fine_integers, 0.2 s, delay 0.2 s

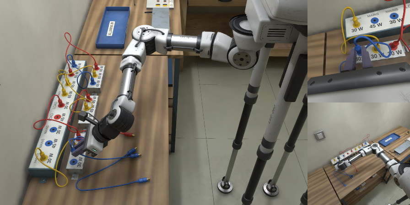R 813 287 919, 73 3 -68, 4 -100 0, 14. Base. Camera 516 976 1804, 3 -73 -69, -100 -4 -1
81313,28701,91884,-28650,-585,-12536,1438,0,0,0

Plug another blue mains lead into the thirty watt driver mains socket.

82350,28750,90699,-28621,-572,-12549,49,3,2,0
